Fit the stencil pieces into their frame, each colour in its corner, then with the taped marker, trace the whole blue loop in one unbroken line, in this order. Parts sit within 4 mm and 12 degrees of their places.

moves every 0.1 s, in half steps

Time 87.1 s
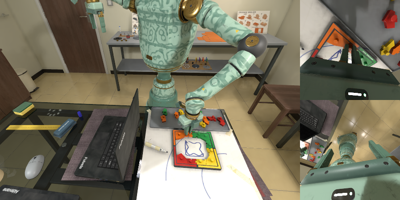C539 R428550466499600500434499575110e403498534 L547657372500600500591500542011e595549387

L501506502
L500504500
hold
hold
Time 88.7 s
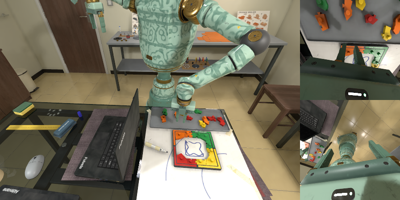C539 R428550466499600500434499575110e403498534 L537645384500600500594500465024e595545385

L460500553502594499500
L460500553499594498500
L456502558500594500500
L452506563500592500500
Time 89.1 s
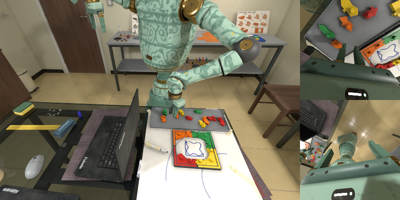C539 R428550466499600500434499575110e403498534 L528646396500600500549500413024e590552385

L458514554500572500500
L473522536500540500500
L487522517500516500500
L495516508
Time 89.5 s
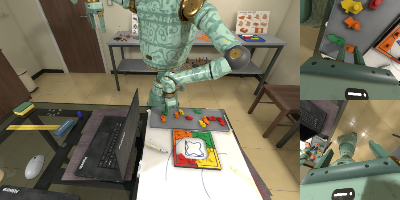C539 R428550466499600500434499575110e403498534 L523650403500600500523500403024e584560385

L498506504
L498502501500500500500
L500500500
hold
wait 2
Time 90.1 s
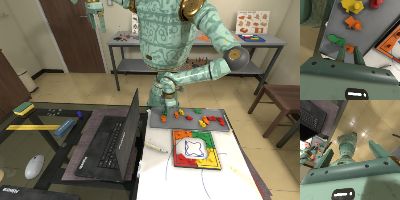C539 R428550466499600500434499575110e403498534 L523651403500600500523500403024e583560385

L486506497
L472516494
L475522494
L486524497
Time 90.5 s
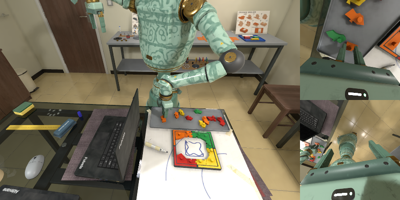C539 R428550466499600500434499575110e403498534 L519654402500600500523500403024e580563385

L494518499
L500512500500500500483
hold
hold
